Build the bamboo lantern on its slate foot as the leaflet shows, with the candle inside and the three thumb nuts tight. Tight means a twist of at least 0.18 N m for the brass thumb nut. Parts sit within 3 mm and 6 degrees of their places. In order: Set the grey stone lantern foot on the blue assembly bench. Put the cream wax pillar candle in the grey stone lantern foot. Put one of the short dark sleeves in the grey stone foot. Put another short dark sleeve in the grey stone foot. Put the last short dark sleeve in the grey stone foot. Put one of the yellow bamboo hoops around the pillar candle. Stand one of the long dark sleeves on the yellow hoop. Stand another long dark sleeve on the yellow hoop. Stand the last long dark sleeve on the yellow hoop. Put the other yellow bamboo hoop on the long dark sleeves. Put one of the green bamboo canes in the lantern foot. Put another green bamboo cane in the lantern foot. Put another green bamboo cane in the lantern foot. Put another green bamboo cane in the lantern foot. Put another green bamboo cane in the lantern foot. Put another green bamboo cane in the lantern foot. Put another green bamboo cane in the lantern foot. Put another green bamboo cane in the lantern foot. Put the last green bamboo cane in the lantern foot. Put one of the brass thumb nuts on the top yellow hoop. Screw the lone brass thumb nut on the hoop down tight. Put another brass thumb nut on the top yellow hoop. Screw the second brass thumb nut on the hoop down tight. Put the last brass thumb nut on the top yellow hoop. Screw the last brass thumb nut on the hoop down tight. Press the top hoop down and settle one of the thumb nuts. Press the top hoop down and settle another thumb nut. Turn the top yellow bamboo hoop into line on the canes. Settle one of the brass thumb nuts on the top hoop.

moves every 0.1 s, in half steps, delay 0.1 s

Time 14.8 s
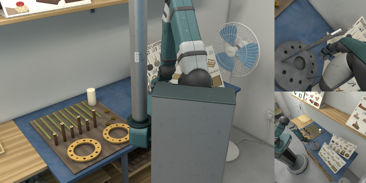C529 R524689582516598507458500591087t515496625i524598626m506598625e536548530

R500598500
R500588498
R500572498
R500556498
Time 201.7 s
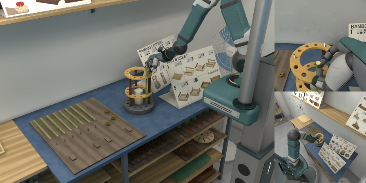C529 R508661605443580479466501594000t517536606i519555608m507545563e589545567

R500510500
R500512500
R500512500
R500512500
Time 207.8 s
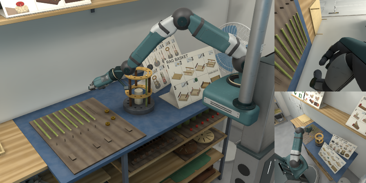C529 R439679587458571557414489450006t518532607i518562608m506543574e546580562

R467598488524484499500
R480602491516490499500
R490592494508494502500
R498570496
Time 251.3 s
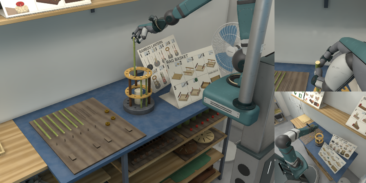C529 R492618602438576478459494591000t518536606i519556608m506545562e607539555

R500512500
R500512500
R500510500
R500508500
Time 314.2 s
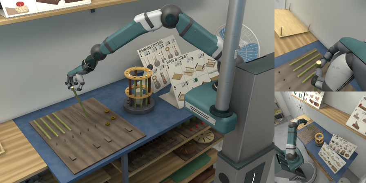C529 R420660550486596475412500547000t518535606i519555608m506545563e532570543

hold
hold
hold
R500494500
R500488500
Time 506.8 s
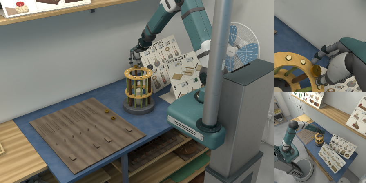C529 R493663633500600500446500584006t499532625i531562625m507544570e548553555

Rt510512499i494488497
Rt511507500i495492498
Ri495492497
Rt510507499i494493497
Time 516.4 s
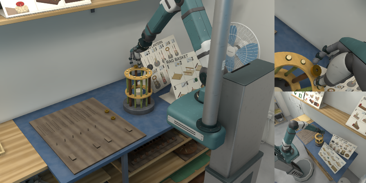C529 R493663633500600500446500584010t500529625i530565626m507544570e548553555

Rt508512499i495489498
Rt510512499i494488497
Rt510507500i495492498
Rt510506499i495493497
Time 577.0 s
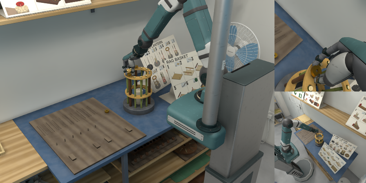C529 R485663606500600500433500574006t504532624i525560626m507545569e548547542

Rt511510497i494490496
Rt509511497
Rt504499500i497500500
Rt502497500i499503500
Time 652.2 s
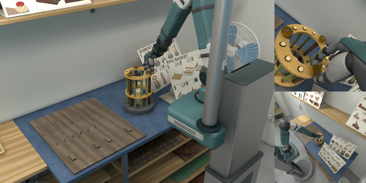C529 R513664612500600500450500587005t505533625i526561626m507545569e559543540

Rt511510496i493491496
Rt511511496i494489496
Ri497488497
Rt505500500i498500500
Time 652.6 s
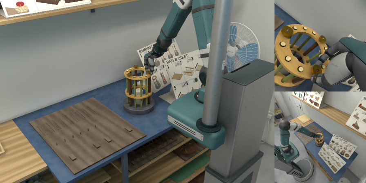C529 R513664612500600500450500587010t513530625i518564626m507545569e559544540

Rt503498500i499502500
Rt502495500i499504500
Rt499496500i500503500
Rt492498500i506501500
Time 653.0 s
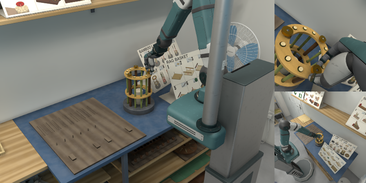C529 R513664612500600500450500587013t518528625i515567626m507545569e559543540

Rt486503500i513498500
Rt484506500i515494500
Rt489508499i510493499
Rt498509499i502491498
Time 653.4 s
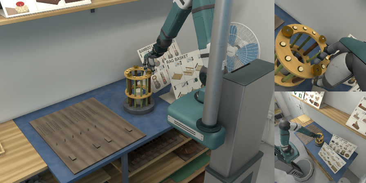C529 R513664612500600500450500587013t505528625i527567626m507545569e559543540

Rt506512499i496489498
Rt509512499i494488497
Rt510508500i495492498
Rt510507499i495492497
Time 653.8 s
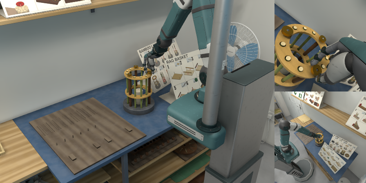C529 R513664612500600500450500587002t502535624i529559625m507545569e559543540

Rt511507498i494493497
Rt511508498i493492497
Rt512509497i493492496
Rt512510497i494491497
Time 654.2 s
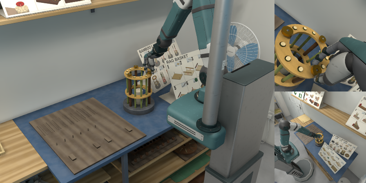C529 R513664612500600500450500587006t506532625i525562626m507545569e559543540

Rt511511496i494490496
Rt510512496
Ri498488497
Rt503499500i499501500
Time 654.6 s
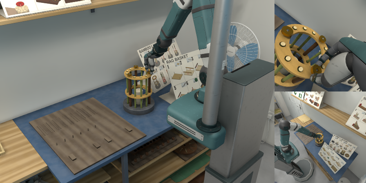C529 R513664612500600500450500587010t515530625i516565626m507545569e559543540

Rt502496500i499504500
Rt500495500i499504500
Rt495497500i504503500
Rt488500500i511499500
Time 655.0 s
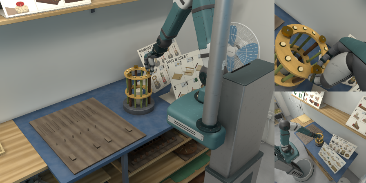C529 R513664612500600500450500587015t518527625i515568626m507545569e559543540

Rt484505500i515495500
Rt486507500i513493500
Rt494509499i505492499
Rt504511499i498490498
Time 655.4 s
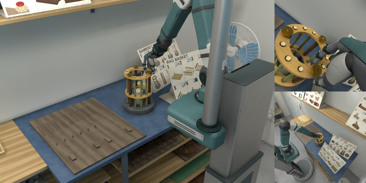C529 R513664612500600500450500587011t502529625i529565626m507545569e559543540

Rt509513499i493488497
Rt510508500
Rt510507499
Rt511507498i495492497
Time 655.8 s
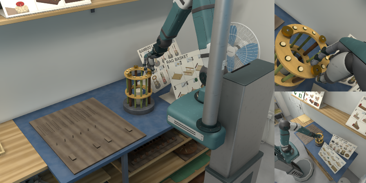C529 R513664612500600500450500587002t502535625i528559626m507545569e559543540

R500502500t511508498i494492497
Rt511508497i493492496
Rt512509497i494491496
Rt512510496i494490496
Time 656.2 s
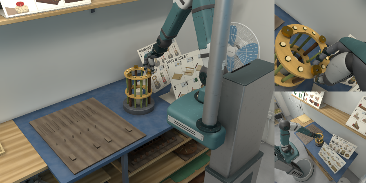C529 R513664612500600500450500587007t507532625i524562626m507545569e559543540

Rt511512497i495489497
hold
Rt504500500i498500500
Rt502497500i499503500
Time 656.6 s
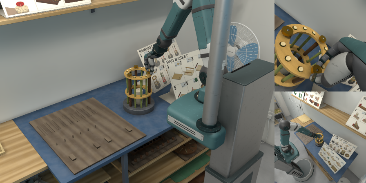C529 R513664612500600500450500587010t516530625i515565626m507545569e559544540

Rt502495500i499504500
Rt498496499i501503499
Rt491499500i508501500
Rt485503500i514497500
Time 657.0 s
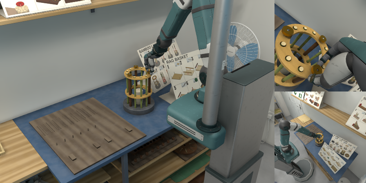C529 R513664612500600500450500587016t518526625i515568626m507545569e559544540

Rt484507500i515494500
Rt491508499i509492499
Rt500510499i500490498
Rt508512499i495488498
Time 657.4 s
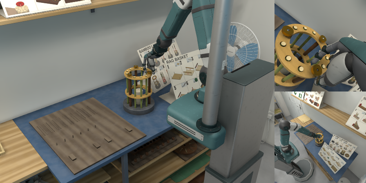C529 R513664612500600500450500587008t500531625i531564626m507545569e559544540

Rt509512499i493488497
Rt510508500i495492498
Rt510507499i495493497
Rt511507498i494493497
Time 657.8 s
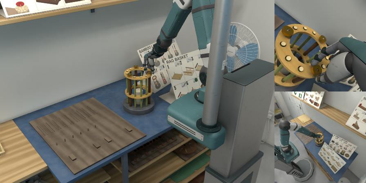C529 R513664612500600500450500587002t502535625i528559626m507545569e559544540

Rt512508497
Rt512509497i494492497
Rt512510496i494491496
Ri494490496
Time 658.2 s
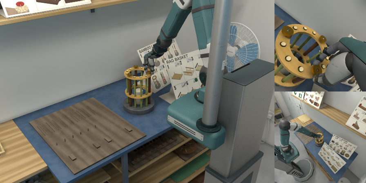C529 R513664612500600500450500587008t508531625i523562626m507545569e559544540

Rt509512496
Ri498488497
Rt503498500i498502500
Rt502495500i499504500
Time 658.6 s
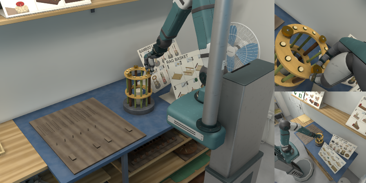C529 R513664612500600500450500587010t517530624i516565626m507545569e559544540

Rt500495500i500504500
Rt494497500i505502500
Rt487502500i512499500
Rt484506500i515495500
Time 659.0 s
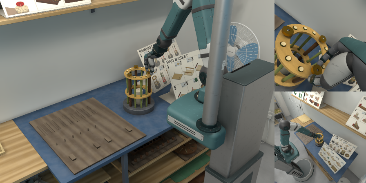C529 R513664612500600500450500587017t517525624i516569626m507545569e559544540

Rt487508500i511493500
Rt496509500i503491499
Rt504511499i496489498
Rt509512499i494488497
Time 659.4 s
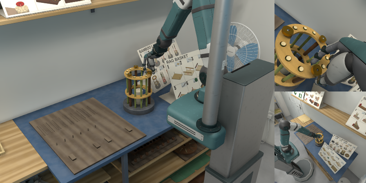C529 R513664612500600500450500587006t500532625i531562626m507545569e559544540

Rt510508499i495491498
Rt510507499i495492497
Rt511507499i495493497
Rt511508498i494492497
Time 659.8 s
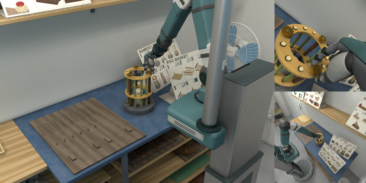C529 R513664612500600500450500587003t503534625i528559626m507545569e559544540

Rt512509497i494492496
Rt512509496i493491496
Rt512511496i494490496
Ri495489496
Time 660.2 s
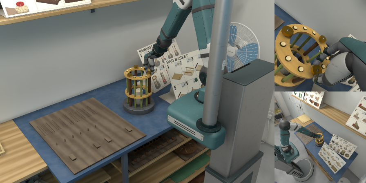C529 R513664612500600500450500587008t509531625i522563626m507545569e559544540

Rt508513497i497488497
Rt504499500i498501500
Rt503496500i499504500
Rt502495500i500504500
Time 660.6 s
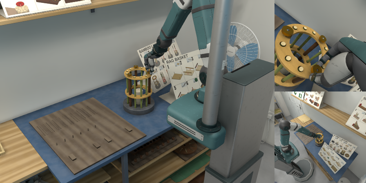C529 R513664612500600500450500587010t517530625i515565626m507545569e559544540

Rt497497500i503503500
Rt489500500i509500500
Rt484504500i514496500
Rt485507500i514493500
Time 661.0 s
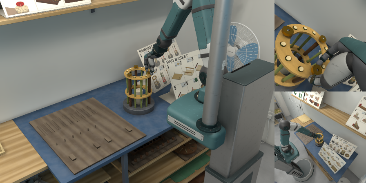C529 R513664612500600500450500587016t514525625i518569626m507545569e559544540

Rt492508499i507492499
Rt502511499i499490498
Rt508512498i494488497
Rt511508500i494491498
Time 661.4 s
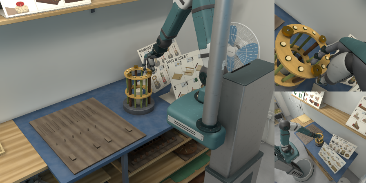C529 R513664612500600500450500587004t501534624i530560625m507545569e559544540

Rt510507499
Rt510507499i495492497
Rt510508498i494492497
Rt511508497i494492496
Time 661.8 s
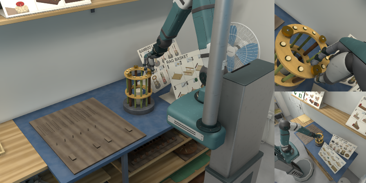C529 R513664612500600500450500587004t504534625i527560626m507545569e559544540

Rt512509497i493492497
Rt512510496i494491496
Rt511511497i494490497
Rt509512496
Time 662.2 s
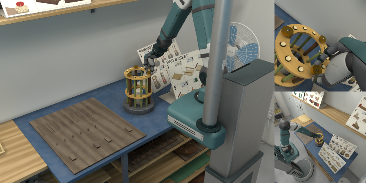C529 R513664612500600500450500587009t511530625i520564626m507545569e559544540

Rt504500500i497500500
Rt502498500i499502500
Rt501495500i499504500
Rt499496500i500503500
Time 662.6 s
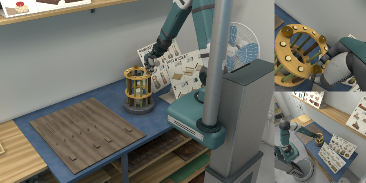C529 R513664612500600500450500587012t517529625i515566626m507545569e559544540

Rt493498500i507501500
Rt486502500i513498500
Rt484506500i515494500
Rt489508499i510493499
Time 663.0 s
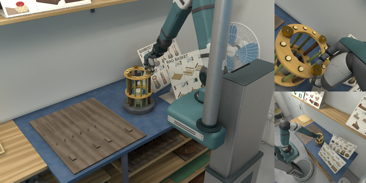C529 R513664612500600500450500587016t511526625i521568626m507545569e559544540

Rt498510499i502491498
Rt506512499i496489498
Rt509512499i493488497
Rt510508500i495492498
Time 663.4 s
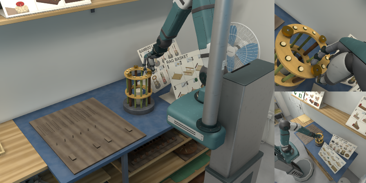C529 R513664612500600500450500587002t502535624i529559625m507545569e559544540

Rt510507499i495492497
Rt511507498i495492497
Rt512508498i494492497
Rt512509497i493492496
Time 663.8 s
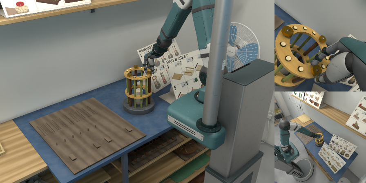C529 R513664612500600500450500587004t505533625i527560626m507545569e559543540

Rt512510497i493491496
Rt511511496i494490496
Rt510512496i496489497
hold
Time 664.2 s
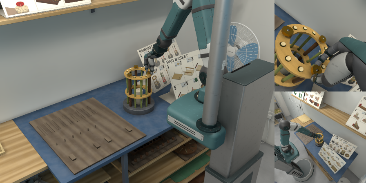C529 R513664612500600500450500587009t513530625i518564626m507545569e559544540

Rt503499500i498501500
Rt502495500i499504500
Rt500495500
Rt495497500i504502500
